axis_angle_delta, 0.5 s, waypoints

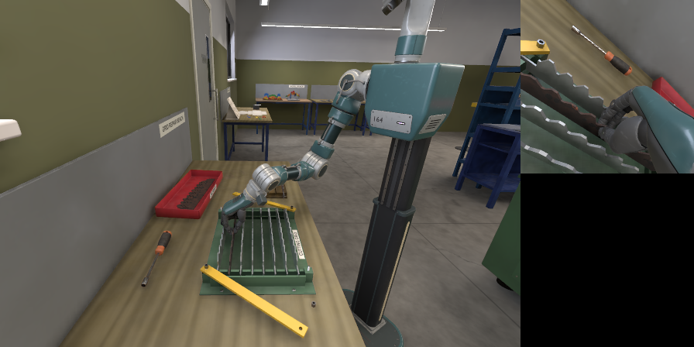R 564 -180 55, 1 -2 -100, 87 -49 2, 0, tips 15 43 123, 23 54 125, 6 54 123, -9 40 60, -21 40 54. Base. Camera 857 453 553, -49 -79 -38, -85 52 2

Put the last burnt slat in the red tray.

position: 0.3 0.0 1.2; rotation: 0.34 0.81 0.48 0.6; thumb: 0.8 4.4 -3.3; index: -0.4 -2.4 -1.3; middle: -0.2 -2.0 -1.3; ring: -0.1 0.2 -0.3; little: 0.0 0.1 -0.2
base: 0.0 0.0 0.0
